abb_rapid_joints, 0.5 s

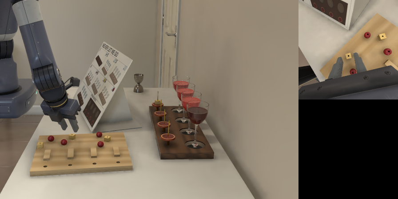R joints 52 48 104 36 49 34, 343 -201 884, 20 45 -87, 91 -41 0, 33. Torso joints 570. Base. Camera 500 -1331 1348, 9 95 -31, 100 -8 3
MoveAbsJ [51.7,48.3,103.6,35.8,48.8,33.8], vmax, fine, tool0;
g_MoveTo 32.6;
Set_torso [569.6];
Set_base [0.0,0.0,0.0];

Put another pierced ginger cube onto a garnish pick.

MoveAbsJ [50.2,51.2,104.1,38.5,45.8,31.8], vmax, fine, tool0;
Set_base [0.0,0.1,0.0];
